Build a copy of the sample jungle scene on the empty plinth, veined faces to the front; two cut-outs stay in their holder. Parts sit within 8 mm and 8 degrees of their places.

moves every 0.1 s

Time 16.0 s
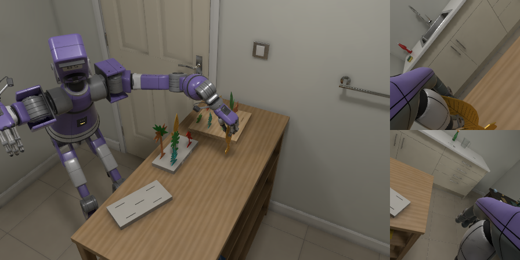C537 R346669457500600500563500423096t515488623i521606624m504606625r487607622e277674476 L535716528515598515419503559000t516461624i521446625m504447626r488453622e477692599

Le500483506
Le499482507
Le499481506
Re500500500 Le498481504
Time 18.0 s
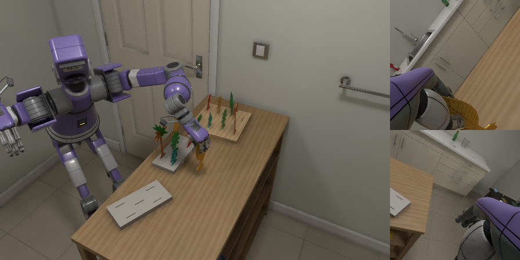C537 R346669457500600500563500423096t515488623i521606624m504606625r487607622e277675476 L501717499517598512427504568000t515461624i521446625m504447626r488453622e474675588

L459501467500505500500
L459502467500504500500e492495470
L460501467499504500500e490494468
L460501467499504500500e488495467
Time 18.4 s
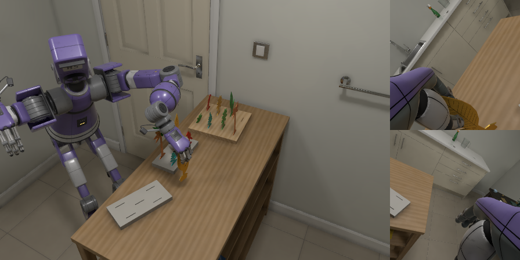C537 R346669457500600500563500423096t515488623i521606624m504606625r487607622e277674476 L483718484518598510432505573000t515461624i521446625m504447626r488453622e471673574

L460502467500504500500
L459501466500505500500
L460502466499505500500
L460501467499504500500e479498466
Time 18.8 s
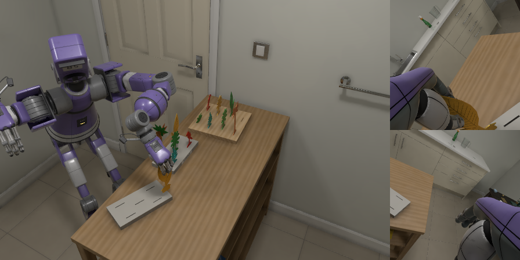C537 R346669457500600500563500423096t515488623i521606624m504606625r487607622e277674476 L465719469519598509437505577000t515461624i521446625m504447626r488453622e464673559

L459501467499504500500e476497466
L459501466499504500500e473500465
L459502466499505500500e471502466
L461503468500505500500
